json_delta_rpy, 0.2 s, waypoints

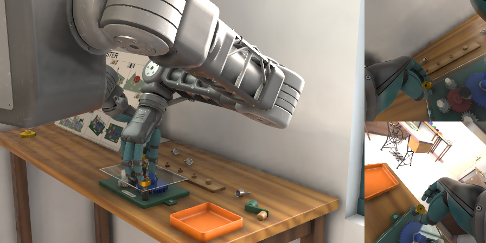R 350 5 879, 0 0 -100, -100 -5 0, 39, tips 15 20 124, 24 73 126, 6 74 125, -10 40 66. L 485 124 861, 0 0 -100, -98 21 0, 20, tips 16 -29 124, 23 -64 125, 6 -64 125, -10 -43 56. Base. Camera -546 -700 1278, 80 54 -24, 56 -83 -1

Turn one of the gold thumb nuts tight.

{"right": {"position": {"x": -1.1, "y": -2.0, "z": -15.0}, "rotation": {"roll": -0.1, "pitch": 0.1, "yaw": 0.0}, "grip": 0.39, "thumb": {"thumb_x": 0.1, "thumb_y": -0.2, "thumb_z": 0.0}, "index": {"index_x": 0.0, "index_y": -0.1, "index_z": 0.0}, "middle": {"middle_x": -0.1, "middle_y": -0.4, "middle_z": 0.0}, "ring": {"ring_x": 0.0, "ring_y": 0.0, "ring_z": 0.1}}, "left": {"position": {"x": -0.9, "y": -0.7, "z": -0.3}, "rotation": {"roll": -0.1, "pitch": 0.1, "yaw": 0.0}, "grip": 0.05, "thumb": {"thumb_x": 3.6, "thumb_y": -19.1, "thumb_z": -6.0}, "index": {"index_x": -0.9, "index_y": 9.4, "index_z": -2.0}, "middle": {"middle_x": -0.4, "middle_y": 8.0, "middle_z": -3.6}, "ring": {"ring_x": 0.0, "ring_y": 0.8, "ring_z": 0.5}}, "base": {"forward": 0.1, "left": 0.0, "turn_left": 0.0}}
